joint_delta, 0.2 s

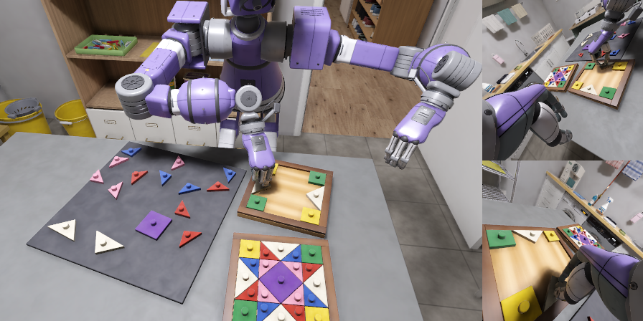R joints 112 18 -90 117 45 -83 78, 457 82 40, 1 -1 -100, 92 39 0, 5, tips 15 32 125, 16 60 126, 7 44 68, -10 41 60. L joints 31 82 20 102 104 -78 -29, 446 404 150, 0 0 -100, -76 65 0, 25, tips 15 -27 124, 21 -67 125, 4 -67 125, -12 -67 122. Torso joints 366. Base. Camera 1040 86 638, -74 -8 -67, -11 99 1

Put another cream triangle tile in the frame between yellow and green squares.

R500500500500500500500505t500495500i499505500m500500501r500499501 L500500500500500500500499t500500500i500500499m500501500r500500500 B500500500
